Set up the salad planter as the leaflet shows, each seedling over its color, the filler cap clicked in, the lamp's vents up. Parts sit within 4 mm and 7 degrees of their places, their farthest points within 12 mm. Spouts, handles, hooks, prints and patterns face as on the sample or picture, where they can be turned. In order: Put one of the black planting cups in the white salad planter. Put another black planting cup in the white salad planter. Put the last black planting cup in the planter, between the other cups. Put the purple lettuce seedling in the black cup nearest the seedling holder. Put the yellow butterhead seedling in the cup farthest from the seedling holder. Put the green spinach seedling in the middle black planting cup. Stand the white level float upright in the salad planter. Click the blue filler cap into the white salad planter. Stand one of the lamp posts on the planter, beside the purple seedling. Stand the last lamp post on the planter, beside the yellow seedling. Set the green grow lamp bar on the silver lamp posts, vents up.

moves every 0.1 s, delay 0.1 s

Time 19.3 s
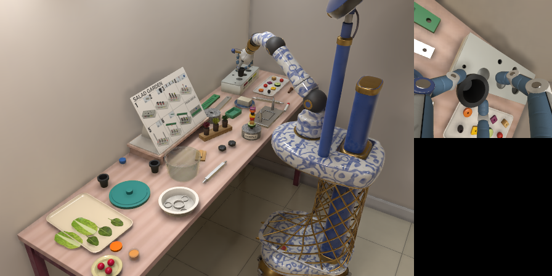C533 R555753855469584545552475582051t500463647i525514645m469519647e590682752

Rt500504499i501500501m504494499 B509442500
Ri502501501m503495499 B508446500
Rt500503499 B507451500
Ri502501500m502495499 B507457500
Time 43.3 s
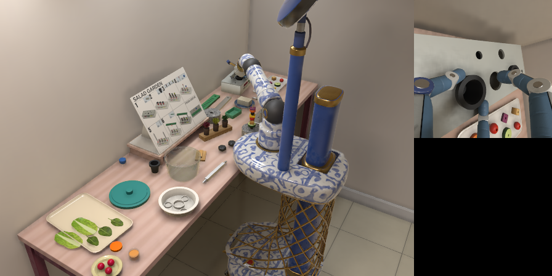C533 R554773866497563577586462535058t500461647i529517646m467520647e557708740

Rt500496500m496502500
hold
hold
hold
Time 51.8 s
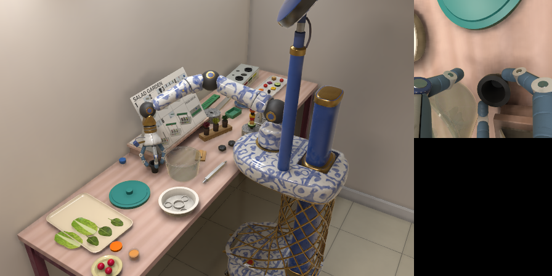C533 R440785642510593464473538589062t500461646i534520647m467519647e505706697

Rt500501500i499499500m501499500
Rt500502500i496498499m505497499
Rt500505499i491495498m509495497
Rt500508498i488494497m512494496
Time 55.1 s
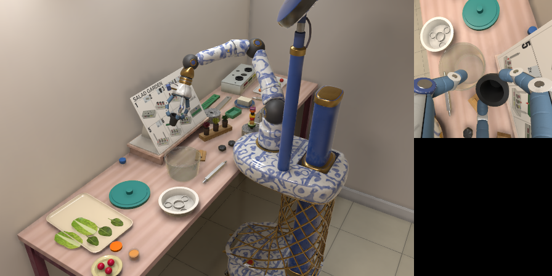C533 R466736669473585456474538589054t500465647i531517647m469517646e558678726

Ri491500498m509500499 B498492500
Ri490500498 B497487500
Rm509499498 B496482500
Rm510499498 B494477500
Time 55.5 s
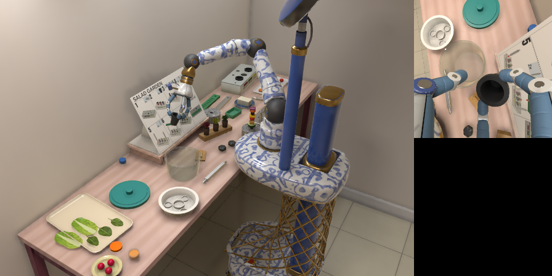C533 R468736672473585456474538589055t500465647i531518647m469518647e562678729

Ri490499498 B493471500
Ri490498498 B492467500
Rm510498498 B491463500
B490459500
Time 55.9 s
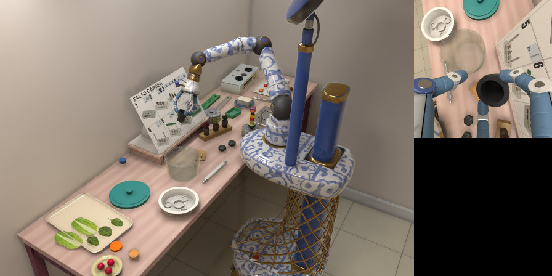C533 R477736681473585456474538589055t500465647i531518647m469518647e571678739

Rm511498497 B489455500
B488452500
B488450499
Rm511498497 B488448499
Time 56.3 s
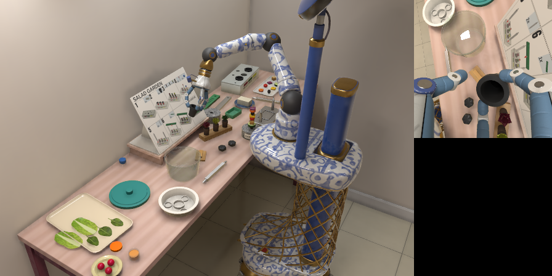C533 R491736694473585456474538589055t500465647i531518647m469518647e586678753

Ri489498497 B487446500
B486445500
Rm511498497 B486444500
Ri489498497 B486444500
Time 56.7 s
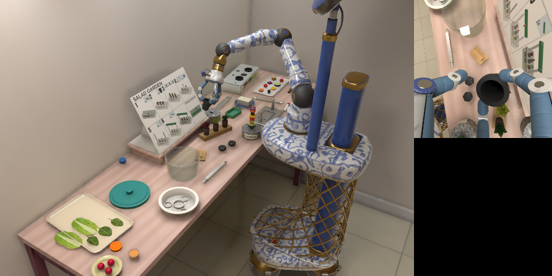C533 R508736710473585456474538589054t500465647i531518647m469518647e603678769

B487444500
B487445500
Ri488498497 B487447500
Rm512497497 B487449500
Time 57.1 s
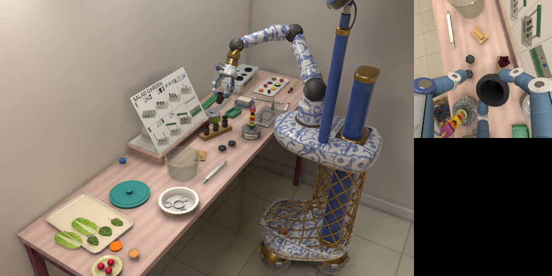C533 R525736727473585456474538589054t500465647i531517647m469518646e620678785

B488451499
B489454500
B490457500
B490461500
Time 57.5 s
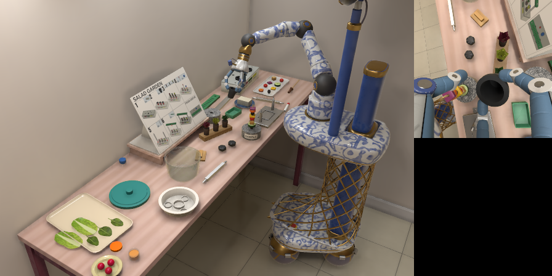C533 R540736741473585455474538589054t500465647i531517646m469517646e634678799

B491465500
B492470500
Ri487498497m513498497 B494474500
B495479499
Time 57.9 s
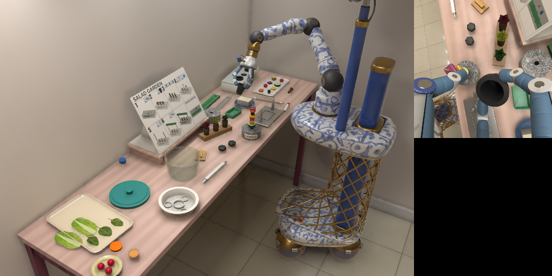C533 R551736751473585456474538589054t500465647i531517646m469517646e644678808

B496484500
B498489500
hold
hold
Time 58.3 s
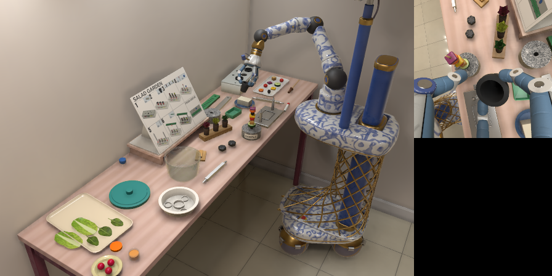C533 R555736755473585456474538589054t500465647i531517647m469517646e648678812

hold
Rm514498497
hold
Ri486499497
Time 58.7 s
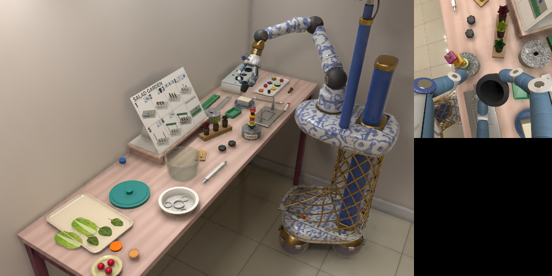C533 R555736755473585456474538589054t500465647i531517647m469517646e648678812

hold
hold
hold
R498502504502501501500i486498497
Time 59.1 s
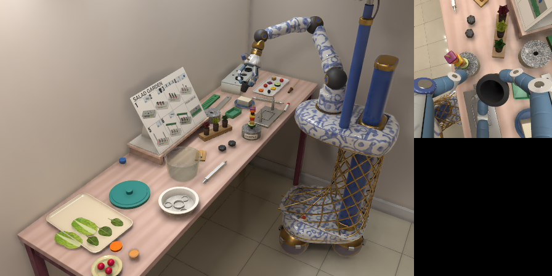C533 R555736755473585456474538589054t500465647i531518647m469517647e648678812

R493507513505503503500
R487513524509505505500
R482516537514507508500
R479517551519508511500m515498497e505480485
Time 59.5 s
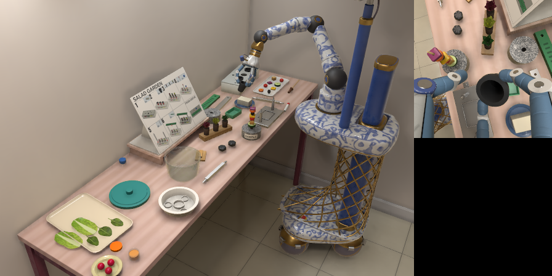C533 R550741765465588468478525594054t500465647i531518647m469517647e648675810

R479515564524508513500
R482510575528507515500
R486502583532504517500e510472473
R494491586534499517500e511469467
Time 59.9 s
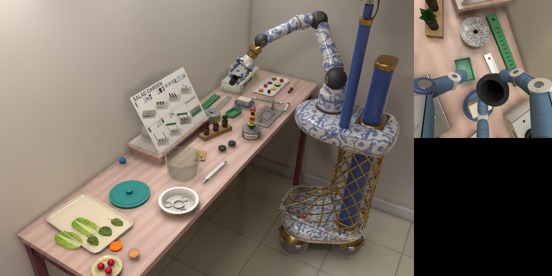C533 R542746796446584504485485598054t500465647i531518647m469517647e652666802

R504481583535494515500i485497497e511467462
R516474576535489511500i485497496e511468458
R522472560535481505500e508472458
R514479536536471498500e500481469
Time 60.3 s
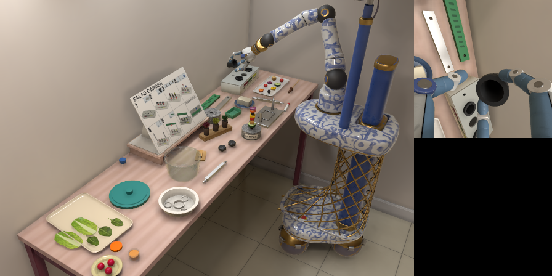C533 R546736827430565530476439576054t500465647i531517647m469517647e656654787

R499490513537462491500m515499496e491492483
R490501498539456485500e485499493
R490507491540452482500e483501496
R496513487539450479500e482502495
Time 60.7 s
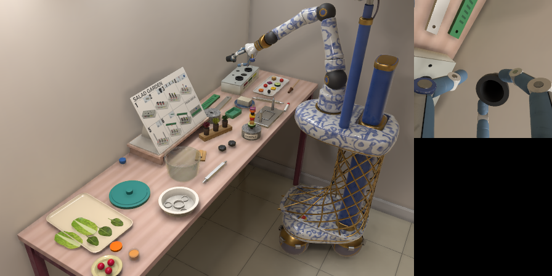C533 R544735828426564520436423507054t500465647i531517647m470518647e651652783

R505518488537450476500e481502493
R514520494535451474500e482501491
R523519502533454472500e483501491
R529517510530458471500i484498495m515498495e484501490
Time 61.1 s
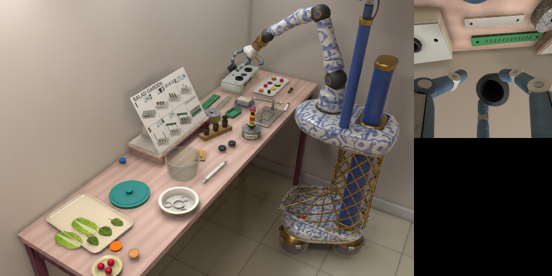C533 R549743825442581510439465429054t500465647i531517647m470518647e644653780

R533512517528463470500e485501490
R534506522525467471500i484499495e487500490
R533499525522472472500e488500491
R530494526519477474500e490500491
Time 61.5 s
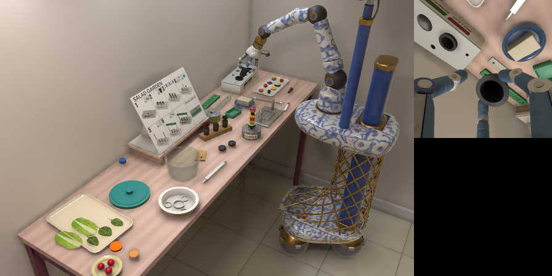C533 R564747834472594521478515404054t500465647i530517646m469518646e639653776

R526491524517481477500m516497496e491501492
R521490521514485481500e493500493
R516490516510490486500
R510493511507494490500
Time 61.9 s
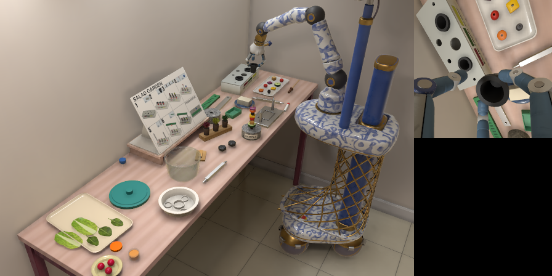C533 R574743843492593535507536407054t500465647i530517646m469518646e637653773

R505496505504497495500
Ri484499496
hold
hold
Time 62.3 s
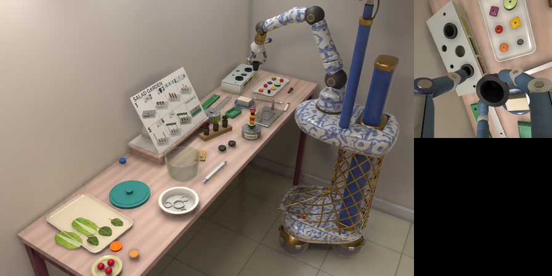C533 R575742845495592538511539408054t500465647i530517646m469518646e636653773

hold
R500500500
Rm517496496
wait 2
R497506510501500501500i484499497
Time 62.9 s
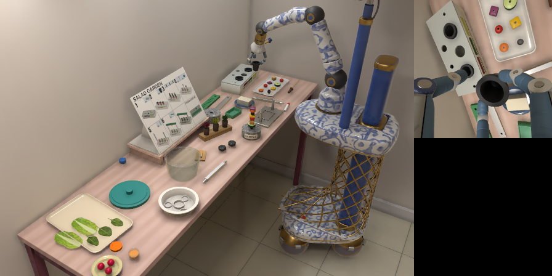C533 R575742845495592538511539408054t500465647i530517646m469517647e636653773

R493513522502501502500
R487522537502502503500
R483528547502504503500
R481531553500504502500
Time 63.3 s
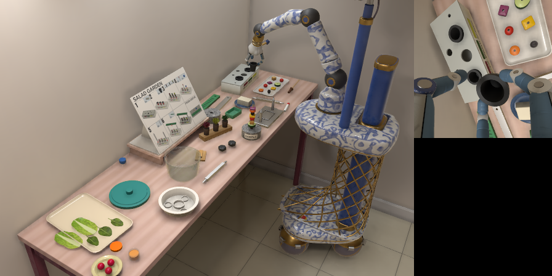C533 R570750858494591540507541409054t500465647i531518647m470517647e629661782

R481530553498504499500
R484525544497503499500i483498495
R489518531498502499500
R495508516
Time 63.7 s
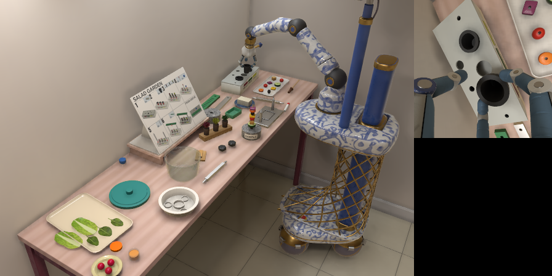C533 R564760876497593537503537407054t500465647i531518647m470517647e620679797

R498502505i483497495m516498495
hold
hold
hold
